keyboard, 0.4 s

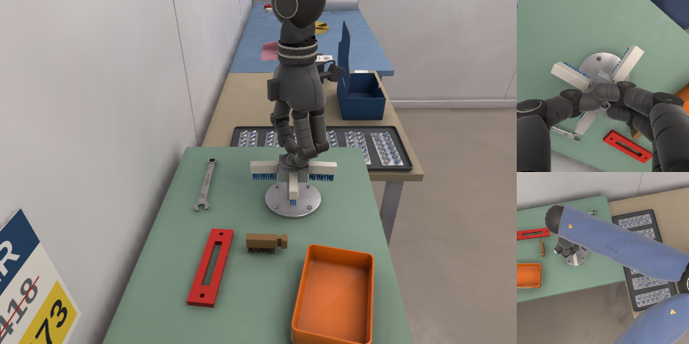R 49 380 556, 0 100 -1, 42 -1 -91, 0, tips 0 -12 159, 15 -2 155, -15 16 162. Base. Camera 1360, -3 59 80, 100 5 0

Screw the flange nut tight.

> d1 s5 e41
